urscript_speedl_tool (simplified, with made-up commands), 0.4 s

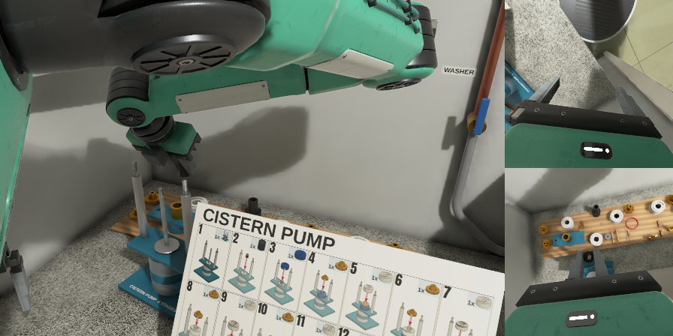R -127 365 711, 23 82 52, 92 0 -40, 19. L -386 460 441, 0 100 0, -93 0 -36, 110. Base. Camera 1402, 0 46 89, 100 0 0

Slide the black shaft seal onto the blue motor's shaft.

right: speedl(in_tool([-0.053, -0.016, -0.144, -0.01, 0.00, -0.01]), a=5)
right: rq_move(255)
left: speedl(in_tool([0.000, 0.000, 0.000, 0.00, 0.00, 0.00]), a=5)
left: rq_move(0)
set_base([0.000, 0.000, 0.000])
